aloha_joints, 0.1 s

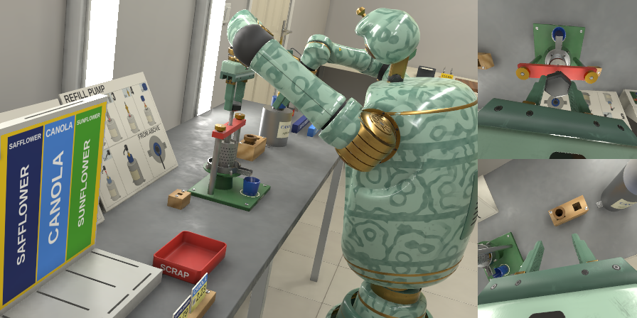R joints 124 65 -93 124 -130 103 29, 516 -288 213, 42 -2 -91, -5 -100 0, 56. L joints 134 10 -105 79 -93 106 -151, 532 22 250, 0 0 -100, 2 100 0, 43. Torso joints 210. Base. Camera -173 1468 639, 40 -86 -32, -88 -46 15
[2.338, 0.182, -1.831, 1.379, -1.629, 1.851, -2.632, 0.39, 2.160, 1.138, -1.631, 2.158, -2.260, 1.800, 0.509, 0.51, 0.210, 0.000, 0.000, 0.000]

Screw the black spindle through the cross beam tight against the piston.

[2.340, 0.181, -1.833, 1.383, -1.624, 1.847, -2.845, 0.51, 2.160, 1.139, -1.631, 2.159, -2.260, 1.800, 0.509, 0.51, 0.210, 0.000, 0.000, 0.000]
